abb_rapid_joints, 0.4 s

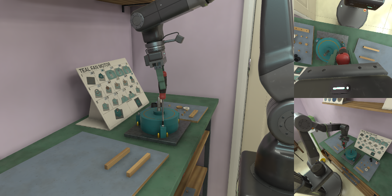R joints 3 21 88 -2 82 165, 449 -91 223, -19 -3 -98, -23 97 1, 33. Torso joints 454. Base. Camera 187 648 403, 39 -88 -28, -92 -40 -3
MoveAbsJ [2.5,20.9,87.9,-2.3,81.7,164.6], vmax, fine, tool0;
g_MoveTo 32.9;
Set_torso [453.9];
Set_base [0.0,0.0,0.0];

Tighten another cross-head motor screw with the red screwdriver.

MoveAbsJ [-0.1,19.2,90.6,-7.5,78.3,135.6], vmax, fine, tool0;
g_MoveTo 23.0;
Set_base [-0.1,0.0,0.0];
